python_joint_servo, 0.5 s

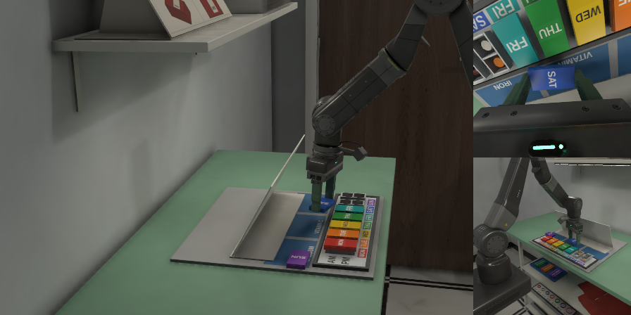R joints 1 39 95 -2 42 17, 531 -79 59, 7 -2 -100, 29 96 0, 69. Torso joints 441. Base. Camera 350 1448 645, 24 -93 -29, -97 -24 -3
arm.servo_j([0.021, 0.678, 1.659, -0.029, 0.738, 0.290])
arm.gripper.move(0.069)
torso.move(0.441)
base.move(0.000, 0.000, 0.000)

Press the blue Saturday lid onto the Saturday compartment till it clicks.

arm.servo_j([0.095, 0.637, 1.724, -0.087, 0.736, 0.905])
arm.gripper.move(0.060)
